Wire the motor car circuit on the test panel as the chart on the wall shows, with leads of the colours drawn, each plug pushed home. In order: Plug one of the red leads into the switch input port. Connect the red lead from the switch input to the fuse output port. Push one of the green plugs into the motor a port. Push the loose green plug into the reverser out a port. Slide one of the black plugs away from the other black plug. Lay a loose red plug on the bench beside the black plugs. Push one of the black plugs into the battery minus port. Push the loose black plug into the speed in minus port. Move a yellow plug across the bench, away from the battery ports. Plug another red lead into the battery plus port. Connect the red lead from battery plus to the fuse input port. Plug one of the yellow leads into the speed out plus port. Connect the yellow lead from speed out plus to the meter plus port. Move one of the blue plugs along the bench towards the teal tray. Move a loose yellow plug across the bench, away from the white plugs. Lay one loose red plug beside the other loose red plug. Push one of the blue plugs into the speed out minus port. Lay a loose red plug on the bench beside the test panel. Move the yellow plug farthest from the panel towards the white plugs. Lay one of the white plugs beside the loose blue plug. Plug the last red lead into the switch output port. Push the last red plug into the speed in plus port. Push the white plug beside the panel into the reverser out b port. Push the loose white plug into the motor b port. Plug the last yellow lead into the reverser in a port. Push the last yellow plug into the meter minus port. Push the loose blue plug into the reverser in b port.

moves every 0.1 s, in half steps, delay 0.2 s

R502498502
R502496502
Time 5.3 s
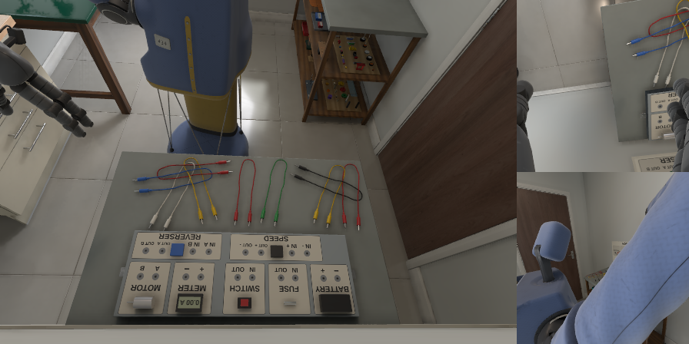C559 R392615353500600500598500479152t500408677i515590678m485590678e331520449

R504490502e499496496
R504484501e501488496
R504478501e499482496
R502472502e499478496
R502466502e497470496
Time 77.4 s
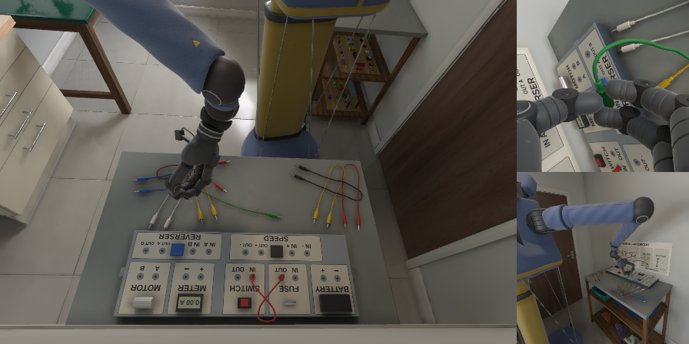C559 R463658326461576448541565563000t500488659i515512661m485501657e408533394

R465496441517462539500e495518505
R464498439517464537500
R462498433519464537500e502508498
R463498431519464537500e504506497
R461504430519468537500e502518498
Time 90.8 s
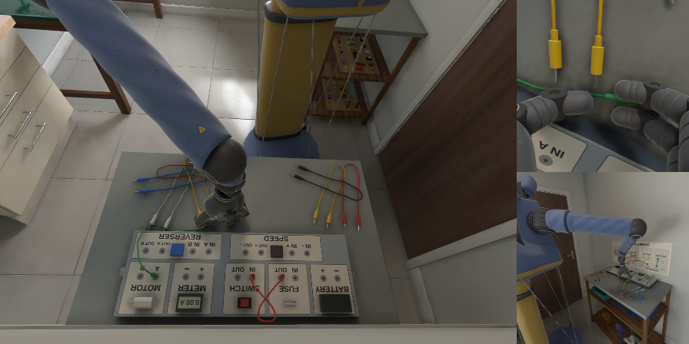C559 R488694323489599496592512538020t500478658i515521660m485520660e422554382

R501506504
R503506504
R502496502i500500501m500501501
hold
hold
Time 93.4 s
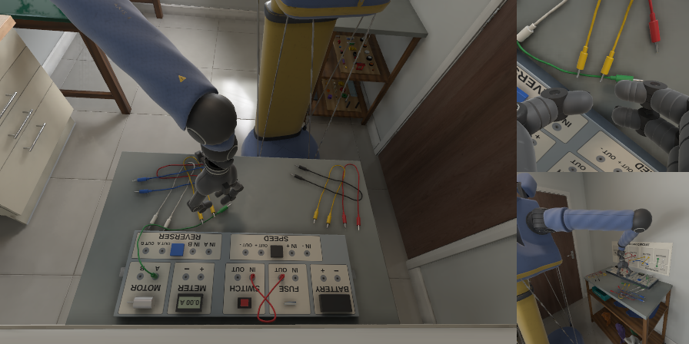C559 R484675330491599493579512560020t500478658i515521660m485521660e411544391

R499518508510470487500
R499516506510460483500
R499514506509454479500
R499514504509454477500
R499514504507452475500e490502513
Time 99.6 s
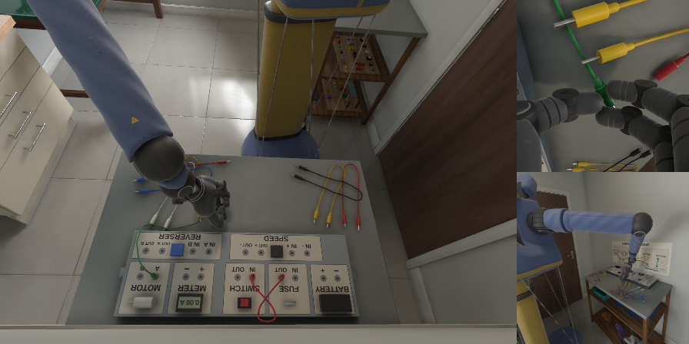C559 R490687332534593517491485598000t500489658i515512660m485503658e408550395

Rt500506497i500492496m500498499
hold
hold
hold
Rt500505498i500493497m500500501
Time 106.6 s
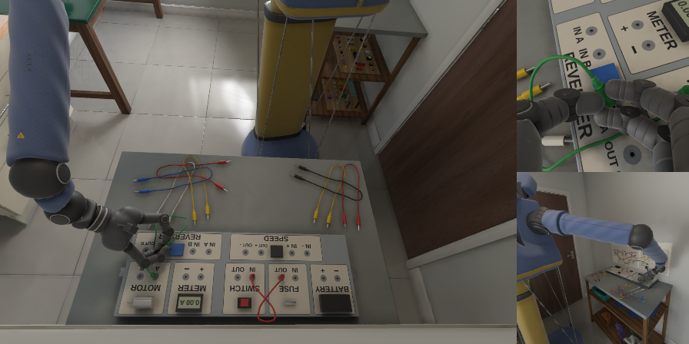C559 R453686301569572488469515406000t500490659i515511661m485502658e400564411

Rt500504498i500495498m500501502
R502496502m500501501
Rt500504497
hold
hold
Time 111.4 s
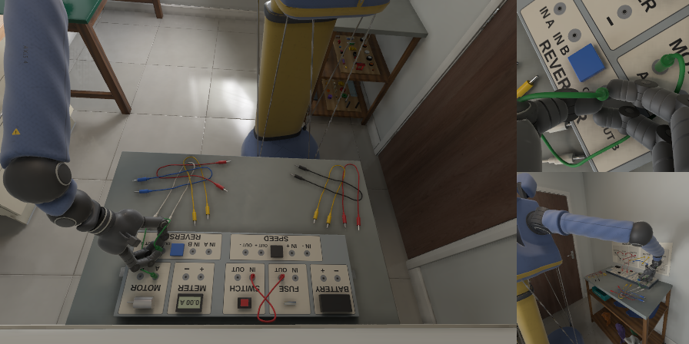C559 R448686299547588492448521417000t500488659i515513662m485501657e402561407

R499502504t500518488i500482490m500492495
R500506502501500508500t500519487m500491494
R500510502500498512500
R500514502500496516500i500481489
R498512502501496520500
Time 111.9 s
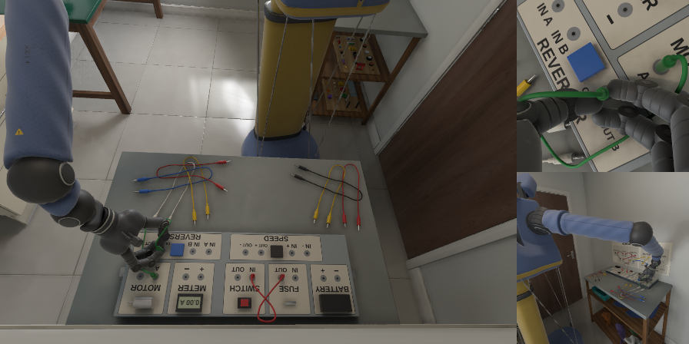C559 R448687299543590493448518417000t500489659i515513662m485500657e402561407

R498516502503496523500
R498518502503494523500
R496520503502496516500
R494522503501498510500
hold
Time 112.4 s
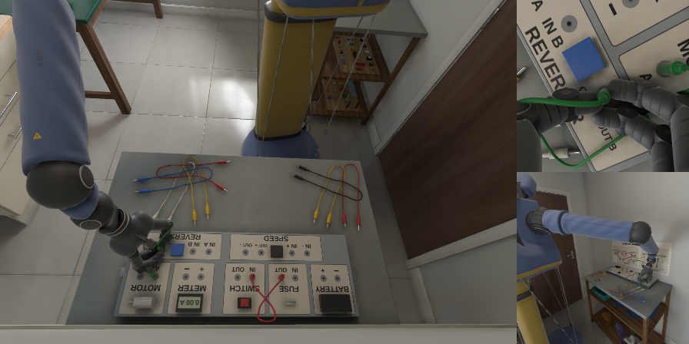C559 R448689299528596495449510414000t500489659i515513661m485499657e405561402

R494520503502500502500
hold
hold
R494516503t500518489i500482490m500493496
R494514503t500512493i500488493m500500499
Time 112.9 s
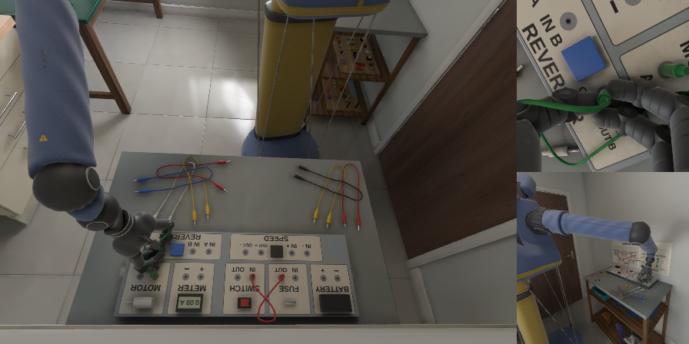C559 R448689299524597496450509414000t500489658i515512661m485499656e407561401

R494502503501502506500t500499498i500499497m500512503
R494490503502502514500t500490502i500507499m500514503
R498478502502500516500t500489502i500509500m500520505
R503470504502500516500t500490502i500509500m500519504
R505468505504502517500t500496500i500505500m500509502
R505470505504502517500t500500499m500502500
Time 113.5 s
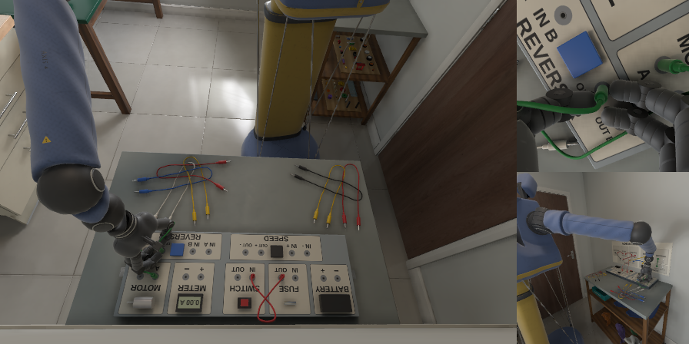C559 R447688299516599497449506414012t500481659i515517660m485512659e407560400

R504472501504500517500i500499500e519490474
R504474501504500517500e522488469
Re517496478
R502494502501500504500
R500496502
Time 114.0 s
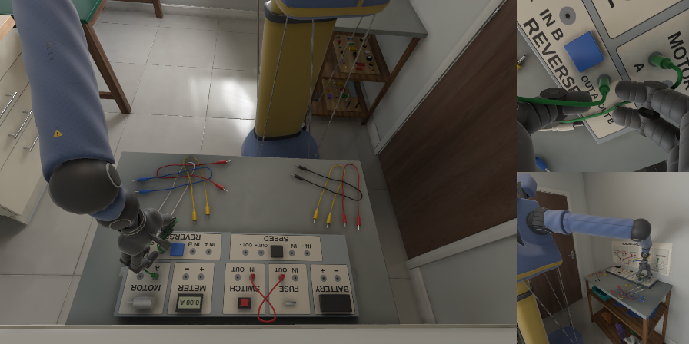C559 R447681300503600499447501415021t500478659i515522660m485521660e410556395

hold
Rt500504500i500496500m500496500
R502498500i500495500m500495500
Rt500504500i500495500m500495500
Rt500503500i500495500m500495500
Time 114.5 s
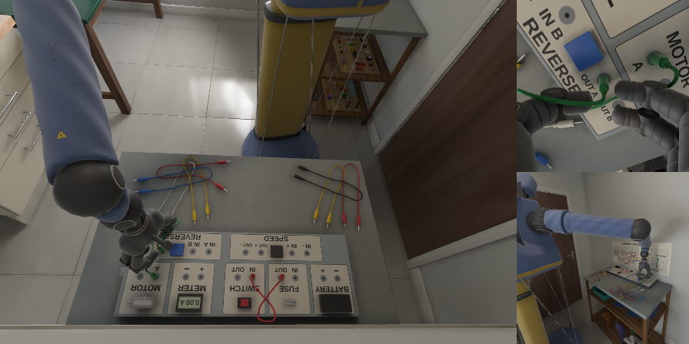C559 R447680299499600500447500415020t500478659i515521660m485521660e410556394

Rt500503500i500495500m500495500
Rt500503500i500495500m500495500
Rt500504500i500495500m500495500
Rt500504500i500495500m500495500
Rt500504500i500495500m500495500
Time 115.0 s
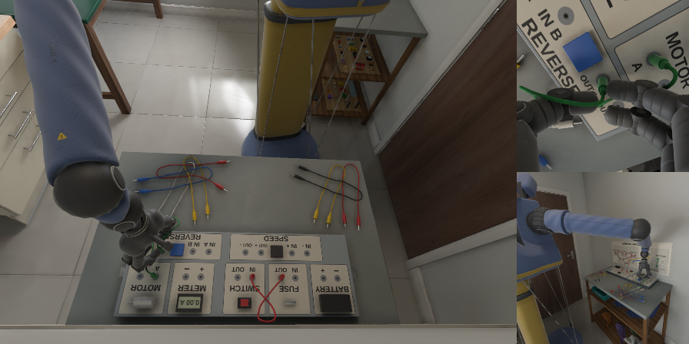C559 R447681299499600500447500415006t500484659i515512660m485512660e411556394

Rt500504500i500501500m500495500
R502498502t500500499m500495500
Rt500504497i500495497m500497498
Rt500507496i500491497m500496497
R502498502t500508495i500490496m500496496
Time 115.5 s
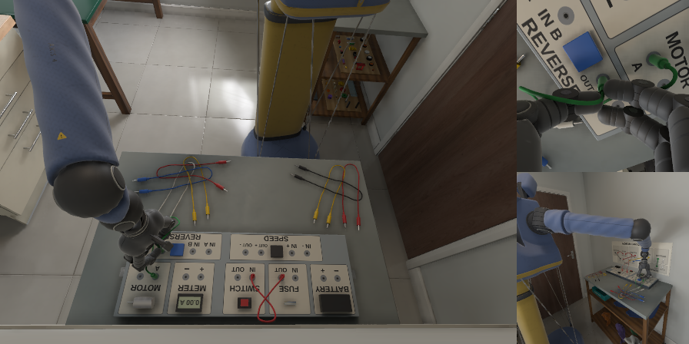C559 R447681299499600500447500415000t500489659i515510661m485505660e411556394

R502504502t500508495
R502510502t500509495i500490495m500496498
R502512502t500509495i500489495m500496498
R502512502
R503514504
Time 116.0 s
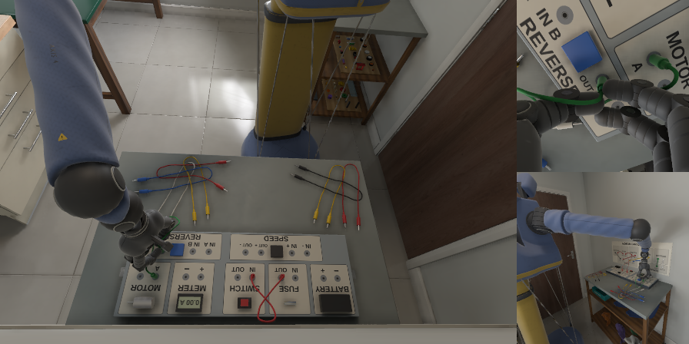C559 R447681299499600500447500415000t500491657i515508660m485502658e411557394

R501514504
R501514504
R501516504
R501518504
hold
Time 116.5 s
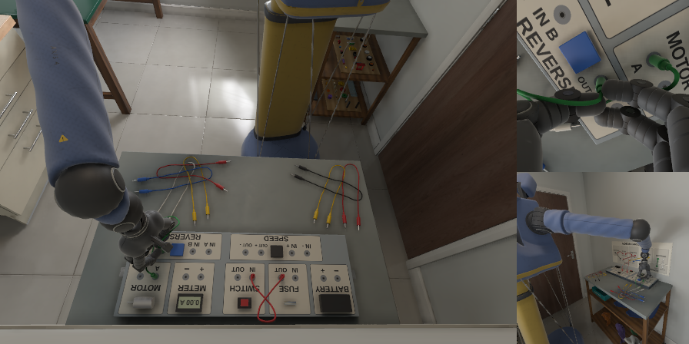C559 R447682299500600500447500415000t500491656i515508659m485502657e411557394

R501518506500500502500
hold
hold
R503512506t500506498i500492499m500497499
R503506506t500498500i500501501m500506501
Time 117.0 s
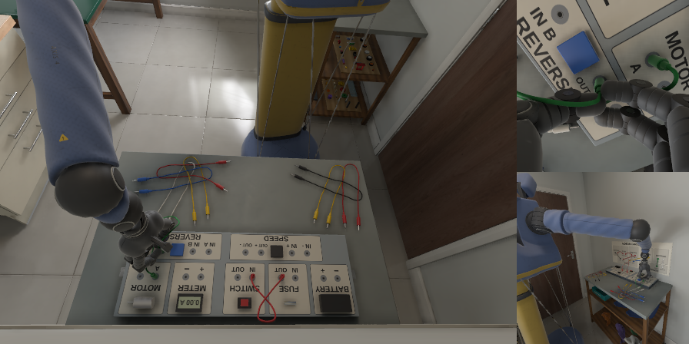C559 R447683298500600499447499415000t500491656i515507658m485502657e411557394

R503500506t500483505i500515503m500518503
R503492506t500475505i500521503m500525504
R503478504t500475506i500527504m500527503
R504464502t500482502
R508452499500500500500t500493500i500512500
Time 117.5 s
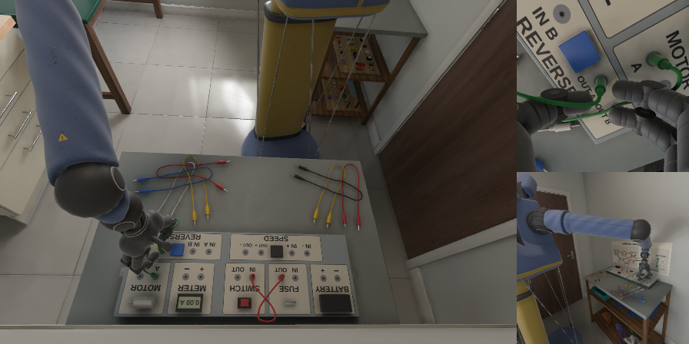C559 R447682299500600499447499415027t500473660i515522661m485522661e410557395

R511448495t500499499i500506500
R515442494i500501500
R519438492i500498500
R520434488i500498500
R519436490e510470481
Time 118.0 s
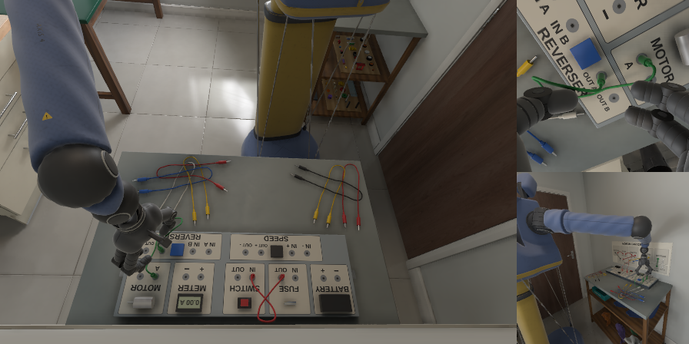C559 R449669298500600499447499415051t500463660i515537661m485535662e409553395

R517440494e511456477
R515448494e510464481
R508468497e507480489
Re507498491
hold
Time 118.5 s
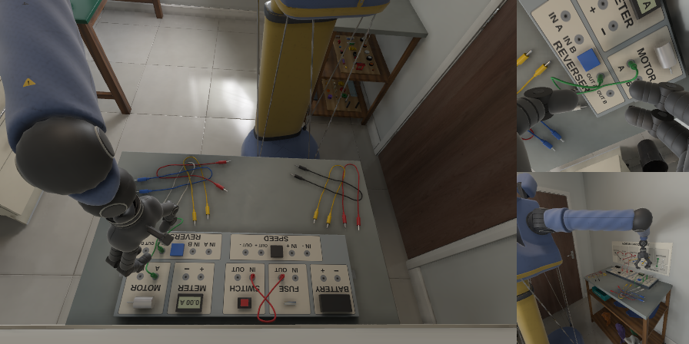C559 R453655295499600499447499415050t500463660i515536661m485535662e410544392

hold
hold
hold
R527496522t500508498i500491498m500492498e500490498
R553498543500498500500t500512498i500488498m500488498e498486500
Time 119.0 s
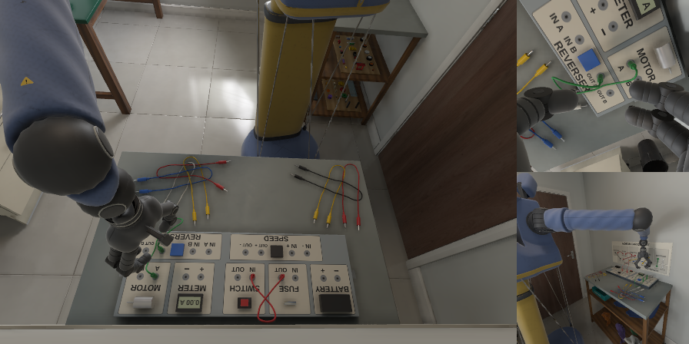C559 R453654295499600500447499415050t500463660i515536661m485535662e410543392

R569498557500488500500i500489499m500490499e495494505
R580500565502478500500i500495500e500502500
R588502570502468502500t500502500i500495500m500495500e507492489
R588502570504458502500t500501500e512484483
R588500570504452501500t500502500e517476478
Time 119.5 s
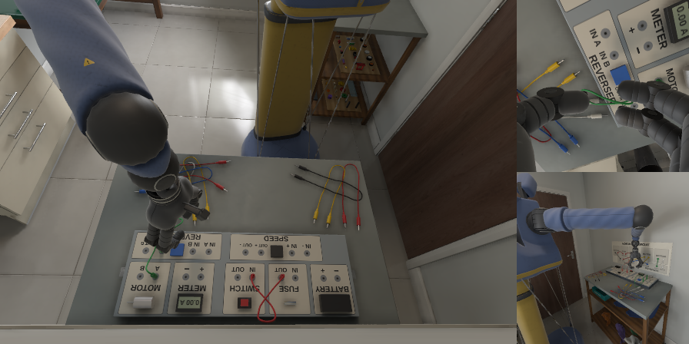C559 R470654308498600500458499409027t500475658i515524660m485524660e409541393

R586502568506452501500t500499500e524476473
R584500565506450501500t500503498i500497499m500497499e528476467
R582502565506450501500t500501500i500499500m500499500e531474464
R578502565506450501500t500504499i500497499m500497499e532484468
R581498563506448501500t500501501i500501501m500501501
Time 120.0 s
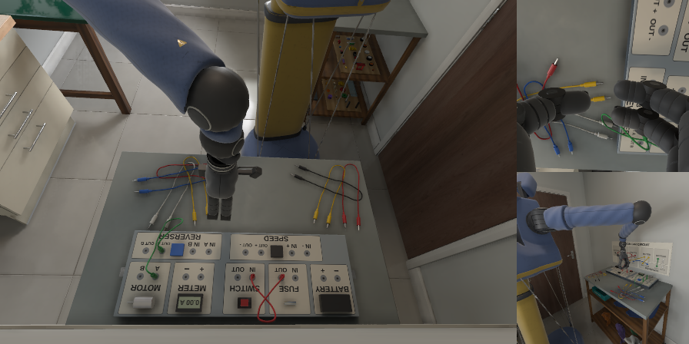C559 R491655325496600501497501400022t500476658i515520660m485520660e414534387

R581500563506448501500
R579502563506448501500
R579502563508450501500i500501500m500501500
R582502565508450501500
R582504565506452501500
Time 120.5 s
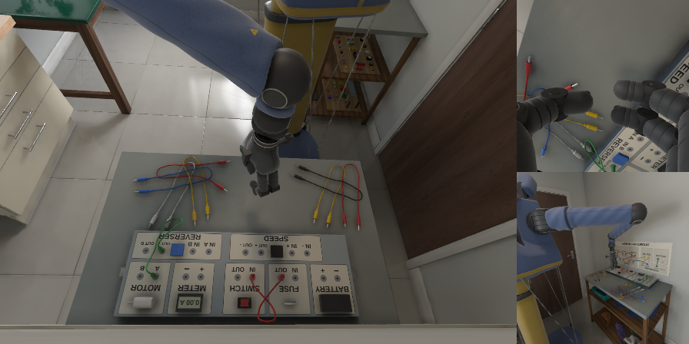C559 R514657344493600503550506413019t500478659i515520660m485520660e425532377

R584506565506452501500
R584514565508454501500
R582526567508456501500
R569552557506466501500e593486448
R551574543504476499500e580496460
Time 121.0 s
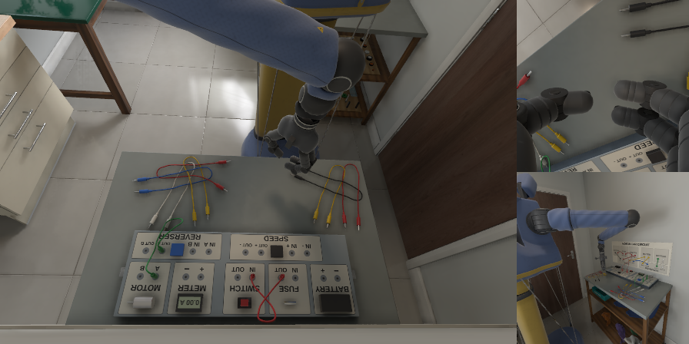C559 R537660361489599505583512445020t500478659i515520660m485520660e444536363

R531580526502488498500
R514580518
R505566509500500498500
R501550506
R503526504
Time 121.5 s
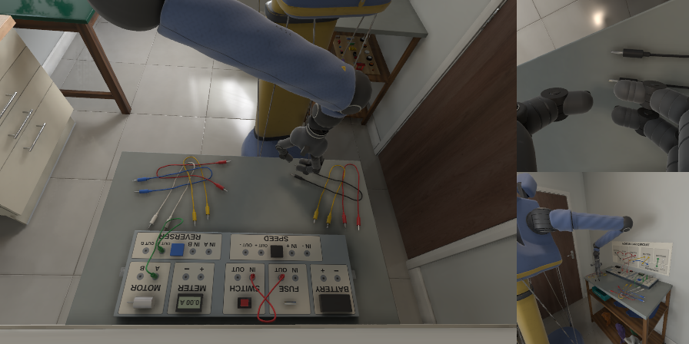C559 R547680370488599506590513459020t500478659i515520660m485520660e462543354

R504506502
R502498500
hold
hold
hold
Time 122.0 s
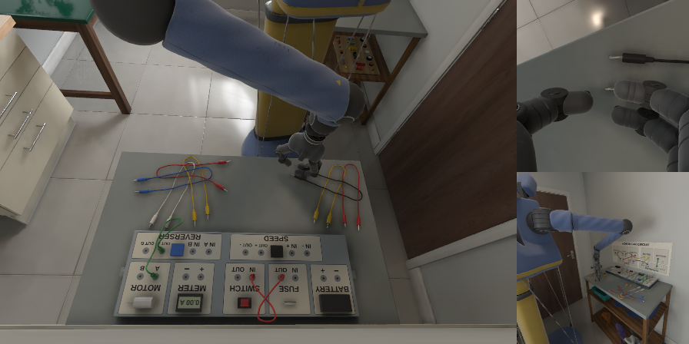C559 R547686370489599506590513459020t500478659i515520660m485520660e463549354

hold
R500498502e502492498
Re502492498
hold
hold
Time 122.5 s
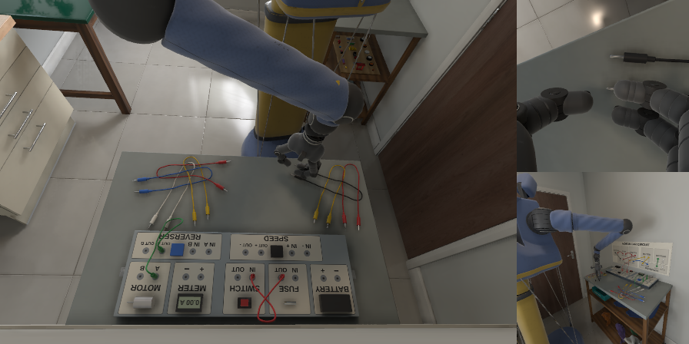C559 R547686370489599506590513459020t500478659i515520660m485520660e464548354

hold
R502512502
R502526502
R502532502
R502528502
R499516504
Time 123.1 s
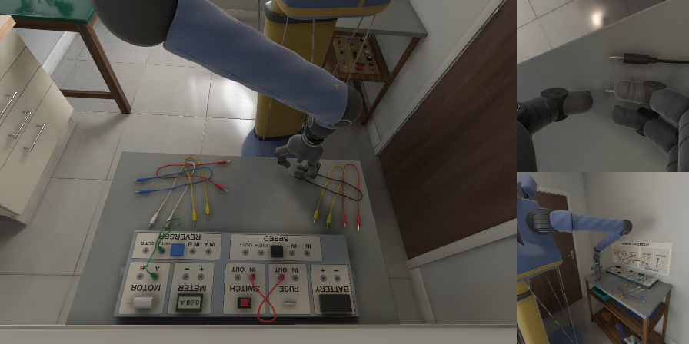C559 R547689370489599506590513459020t500478659i515520660m485520660e464550354

R499504504
hold
hold
hold
R502502502
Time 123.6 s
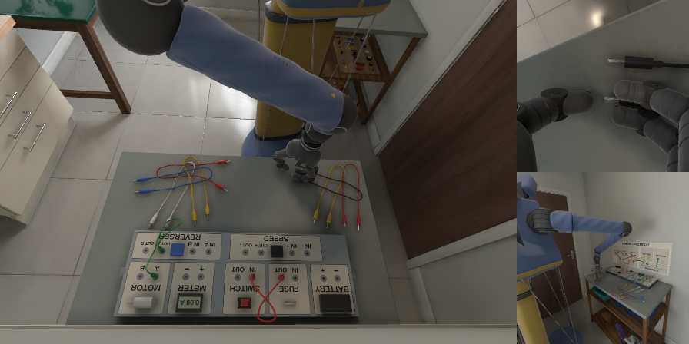C559 R547694370489599506590513459020t500478659i515520660m485520660e465553354

R502506502
R502508502
R502508502
R502508502
R502508502
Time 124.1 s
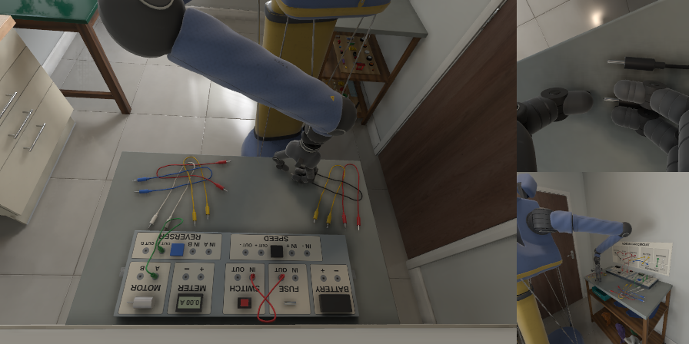C559 R547695370489599506590513459020t500478659i515520660m485520660e465554354

R502508502
R500496502
Rm500502502
Ri500501501
hold
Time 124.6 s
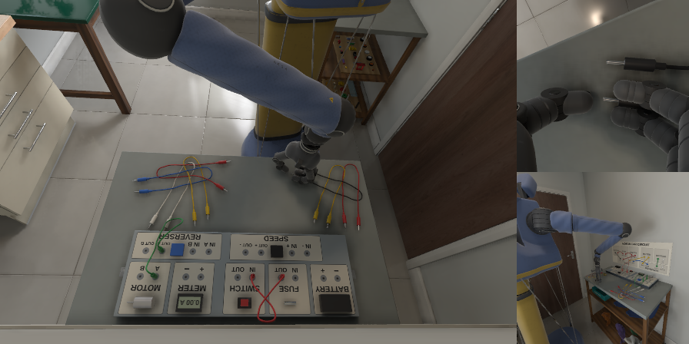C559 R547696370489599506590512459019t500478659i515520659m485520659e465555354

hold
hold
R497498475498484502500
R493496449498470500500
R492496438498466500500
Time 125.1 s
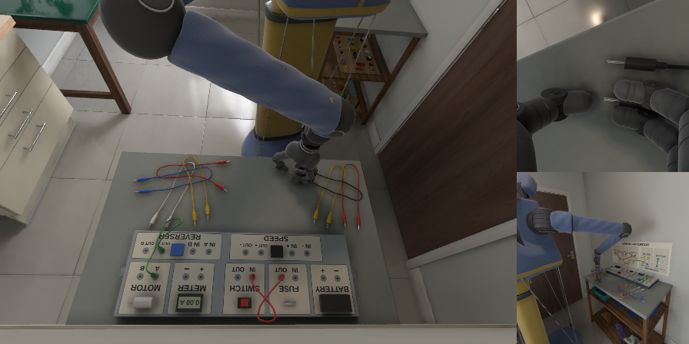C559 R547696369489599506591513461020t500478659i515520660m485520660e465555354

R492498438498464500500e502480496
R492498438500464500500e505476495
R493496443500466500500e504484497
R498492467500480500500
R501486492
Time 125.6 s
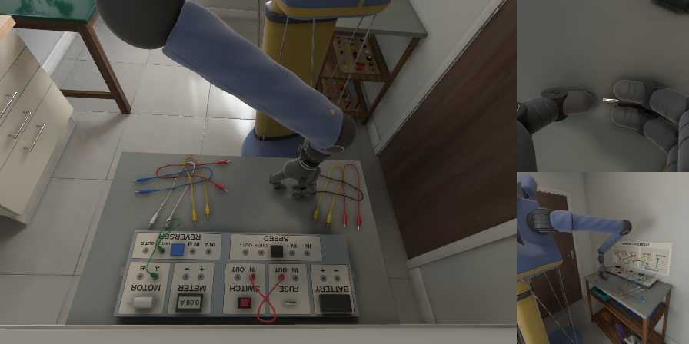C559 R544696353488599502599512490020t500478659i515520660m485520660e466549353

R502476502498500502500
R501464504
R502448502
R502436500500500500500
R502426502e483456504
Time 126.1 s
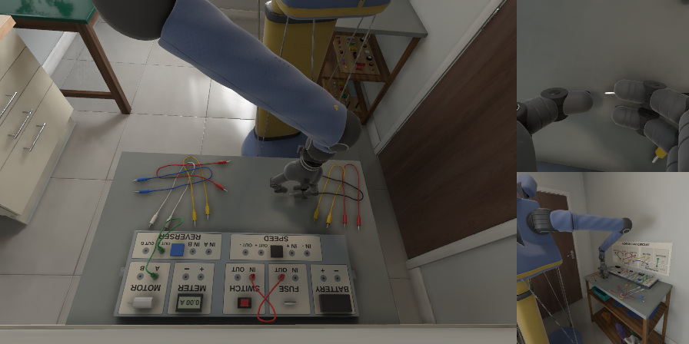C559 R544690349488599500599512499020t500478659i515520660m485521661e465546353

R502426502e490454503
R502454502e494470501
Re500492500
R502498500
hold
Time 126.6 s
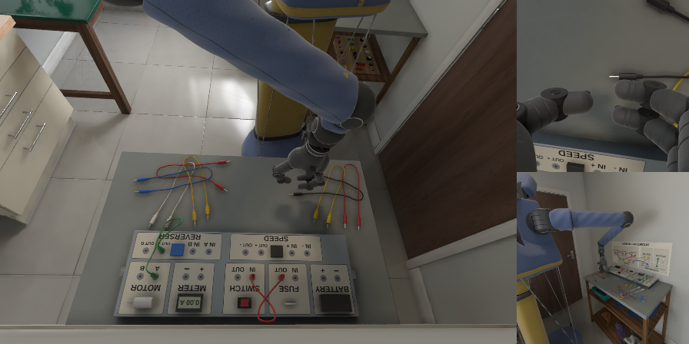C559 R544675349488599500599512499020t500478659i515520660m485521661e461535354

hold
R501496504
hold
R503496504
hold
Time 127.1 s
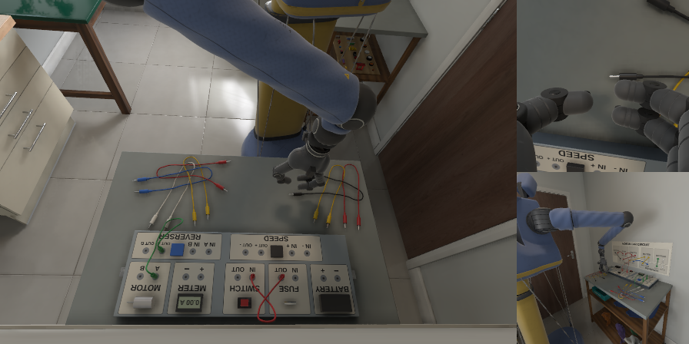C559 R544675349488599500599512499020t500478659i515520660m485521661e462535353

hold
hold
R508468499500498500500
R515440494502492498500
R524432487506474497500
R530442484513456494500
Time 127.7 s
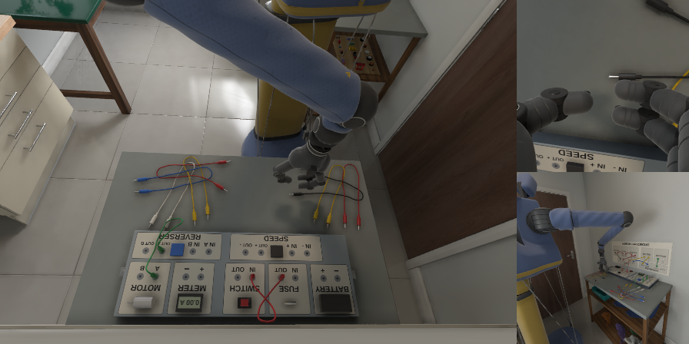C559 R544673349488599500599512500020t500478659i515521660m485521661e462533353

R539456479515446492500e513470496
R544470473515444490500e521478493
R548480472513442490500e528486489
R546486472512442487500e530490490
R544490473512442485500
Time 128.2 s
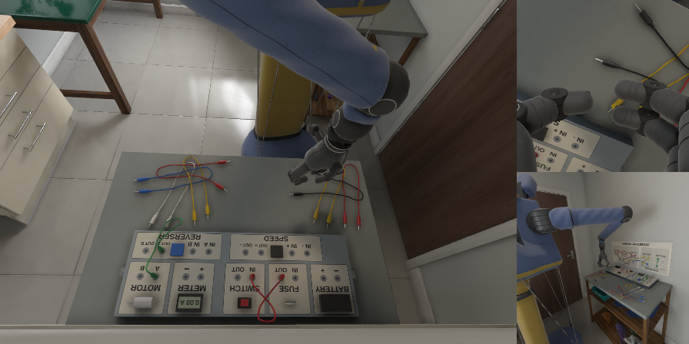C559 R553659344493600507592504540020t500478659i515521660m485521661e465524352

R542494475510444485500
R542496475508444485500
R544498475508442483500
R544502475509442481500e532500490
R542504475507444481500e536498490
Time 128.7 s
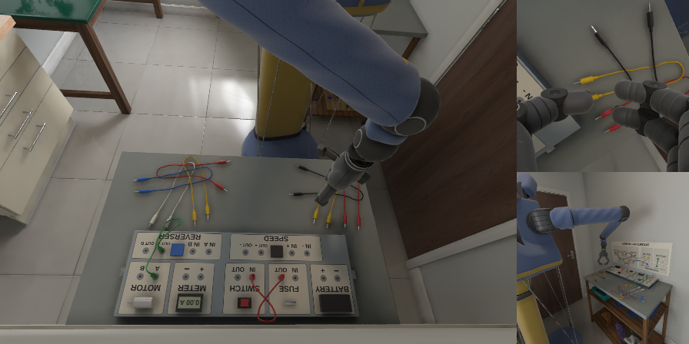C559 R565657336499599515556488582020t500478659i515521660m485521661e473522349

R542506475507444481500e538502489
R541510477505444478500e542506489
R539520477505444476500
R537528479503444476500
R531534482501444476500
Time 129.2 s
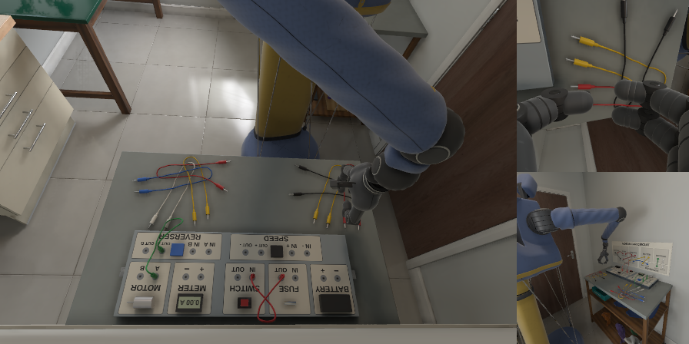C559 R576659329506597524508476597020t500478659i515521660m485521661e484521346

R526544485501446474500
R519554490501448474500
R511558495499452476500e521548495
R509564495498464482500e516566498
R508570497500480488500
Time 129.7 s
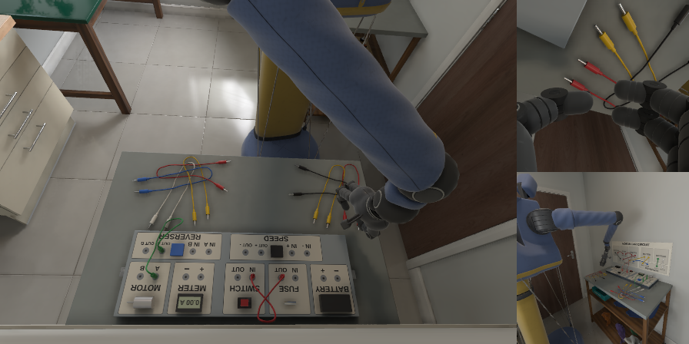C559 R585671324513593533448478582020t500478659i515521660m485521661e495528344

R506564499499492494500
R504550502
R502526502
hold
hold
